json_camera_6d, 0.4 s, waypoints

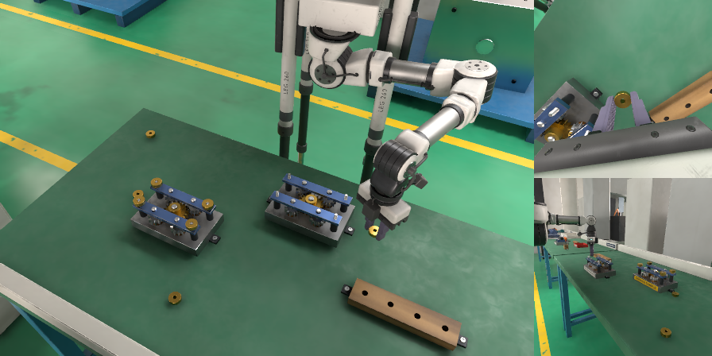R 252 120 995, 1 69 72, 57 59 -57, 27. Base. Camera 887, -1 -69 -73
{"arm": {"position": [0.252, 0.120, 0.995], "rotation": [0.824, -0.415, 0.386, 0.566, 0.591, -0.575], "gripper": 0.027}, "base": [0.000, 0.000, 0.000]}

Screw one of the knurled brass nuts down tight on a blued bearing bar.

{"arm": {"position": [0.216, 0.046, 1.006], "rotation": [0.635, -0.565, 0.527, 0.773, 0.457, -0.440], "gripper": 0.019}, "base": [0.000, 0.000, 0.000]}
